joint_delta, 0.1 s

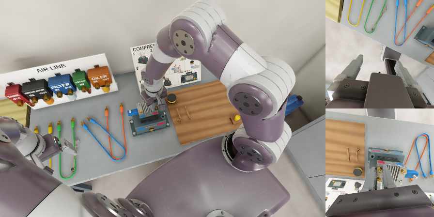R joints -17 29 33 96 0 23 15, 413 -81 213, -1 0 -100, -3 100 0, 20. L joints 24 5 32 109 0 34 -24, 352 316 321, 0 0 -100, 0 -100 0, 94. Torso joints 865. Base. Camera 63 97 906, 41 -25 -88, -52 -85 0

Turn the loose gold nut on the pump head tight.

R497502500498495500233500 B500500500
